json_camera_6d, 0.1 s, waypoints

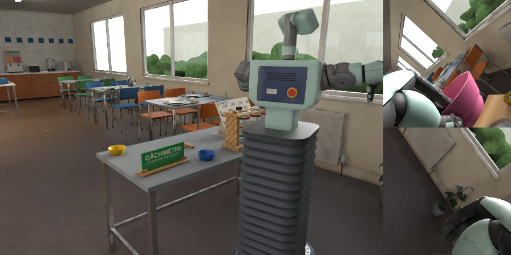R 982 -151 1558, 1 97 25, 57 -21 79, 26, tips 13 21 104, 18 59 105, 3 59 105. L 634 -271 2035, -2 76 64, 9 64 -76, 0, tips 13 -33 104, 17 -45 106, 3 -46 105. Base. Camera 621, -1 -97 -25
{"right": {"position": [0.982, -0.151, 1.558], "rotation": [-0.818, -0.141, 0.557, 0.575, -0.210, 0.791], "gripper": 0.026, "thumb": [0.013, 0.021, 0.104], "index": [0.018, 0.059, 0.105], "middle": [0.003, 0.059, 0.105]}, "left": {"position": [0.634, -0.271, 2.035], "rotation": [0.996, -0.039, 0.083, 0.089, 0.644, -0.760], "gripper": 0.000, "thumb": [0.013, -0.033, 0.104], "index": [0.017, -0.045, 0.106], "middle": [0.003, -0.046, 0.105]}, "base": [0.000, 0.000, 0.000]}

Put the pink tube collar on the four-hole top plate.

{"right": {"position": [0.984, -0.150, 1.559], "rotation": [-0.817, -0.141, 0.560, 0.577, -0.207, 0.790], "gripper": 0.026, "thumb": [0.012, 0.020, 0.104], "index": [0.018, 0.059, 0.105], "middle": [0.003, 0.059, 0.105]}, "left": {"position": [0.632, -0.215, 2.048], "rotation": [0.995, -0.057, 0.078, 0.096, 0.657, -0.747], "gripper": 0.000, "thumb": [0.017, -0.065, 0.087], "index": [0.016, -0.020, 0.092], "middle": [0.004, -0.034, 0.099]}, "base": [0.000, 0.000, 0.000]}
